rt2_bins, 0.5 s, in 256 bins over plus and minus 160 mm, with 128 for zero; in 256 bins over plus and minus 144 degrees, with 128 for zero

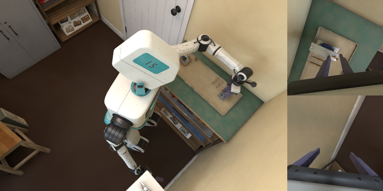R 344 -300 412, 62 14 -77, -78 11 -61, 128. L 533 369 892, 0 0 -100, 19 -98 0, 38. Base. Camera 257 -356 2038, -18 37 -91, 90 44 0

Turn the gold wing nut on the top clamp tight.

0 128 128 128 128 128 128 0 128 128 128 128 128 104 255 128 128 128
